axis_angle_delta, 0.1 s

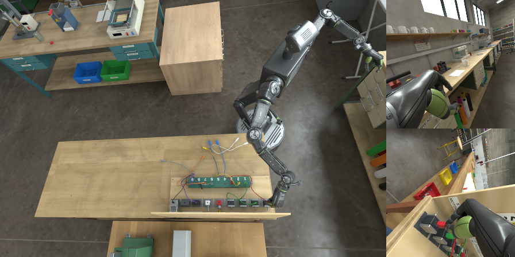R 398 -751 105, -39 -31 -87, 63 -78 0, 0, tips 14 41 125, 17 52 126, 6 44 68, -10 41 61, -22 40 55. L 499 383 229, 42 -46 -78, -88 0 -47, 20, tips 15 -22 124, 15 -71 126, 7 -43 74, -10 -40 66, -21 -39 60. Base. Camera 282 -1035 1492, -38 26 -89, 77 62 -15

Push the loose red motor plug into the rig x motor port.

right position: -0.1 0.2 -0.8; thumb: 0.1 0.6 -0.1; index: 0.1 -0.7 -0.2; middle: 0.0 0.0 0.0; ring: 0.0 0.0 0.0; little: 0.0 0.0 0.0
left position: 0.0 0.0 0.0; rotation: -0.99 0.10 0.02 0.1; gripper: 2.0; thumb: 0.0 -0.1 0.0; index: 0.0 0.0 0.0; middle: 0.0 0.0 -0.1; ring: 0.0 0.0 0.0; little: 0.0 0.0 0.0
base: 0.0 0.0 0.0
